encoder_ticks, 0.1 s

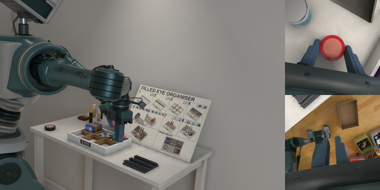R joints 106 81 -119 136 -98 79 58, 298 -302 159, 0 0 -100, -5 -100 0, 13. L joints 86 38 -120 84 -85 34 -14, 544 168 42, 24 -32 -91, -84 -54 -3, 51. Torso joints 403. Base. Camera -295 -1292 604, 56 80 -23, 83 -56 7
3254,2973,694,3599,936,2947,2707,13,3029,2480,687,3002,1080,2438,1888,51,403,0,0,2048

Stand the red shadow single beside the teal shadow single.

3254,2974,694,3599,936,2947,2707,13,3059,2404,690,2979,1118,2576,1786,46,403,0,0,2048
